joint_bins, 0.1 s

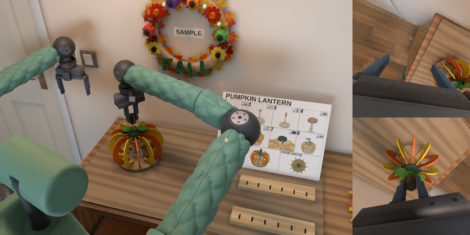R joints 107 4 -87 91 106 -93 -157, 653 260 228, 0 0 -100, -91 42 0, 25. L joints 118 78 -96 106 101 -109 54, 639 574 265, 0 0 -100, 42 -91 0, 110. Torso joints 515. Camera -173 -580 1022, 66 49 -57, 57 -82 -5

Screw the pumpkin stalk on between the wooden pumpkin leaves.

127 128 127 129 127 129 128 0 128 128 128 128 128 128 128 255 128
